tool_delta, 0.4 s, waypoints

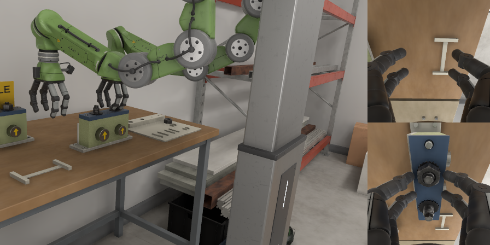R -255 285 1264, -5 100 -8, 84 0 -55, 43, tips 18 -30 147, 18 30 147, -18 29 147, -18 -29 147. L -397 262 1022, 1 100 0, 82 -1 -57, 70, tips 18 43 146, 18 -43 146, -18 -43 146, -18 43 147. Base. Camera 426, 2 25 97, 100 -9 0

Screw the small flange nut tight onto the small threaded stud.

R505512499490500404499t500500500i500500500m500500500r500500500 L500500500500500500501t500500500m500500500r500501500 B500500500
